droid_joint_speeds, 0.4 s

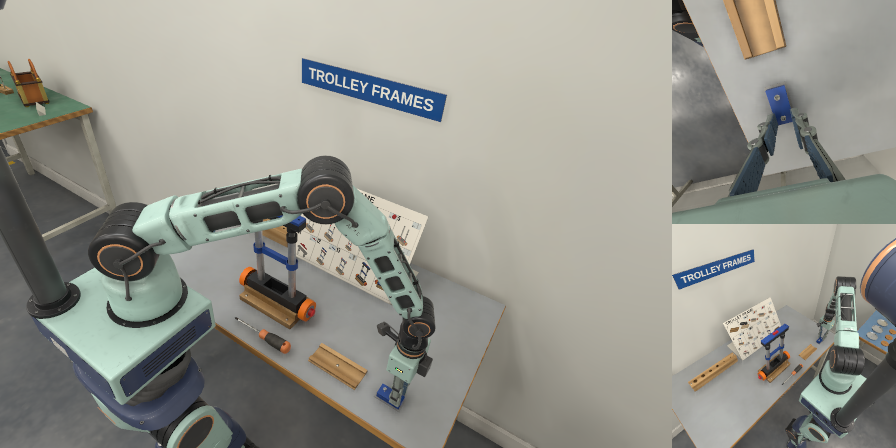R joints 53 66 -5 85 9 30 -153, 331 -458 42, 0 0 -100, 100 -1 0, 26. Torso joints 435. Base. Camera -261 -598 974, 69 41 -60, 55 -83 6

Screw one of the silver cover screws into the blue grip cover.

[0.00, 0.00, 0.00, 0.00, 0.00, 0.00, 0.00, 1.00, 0.000, 0.000, 0.000, 0.000]
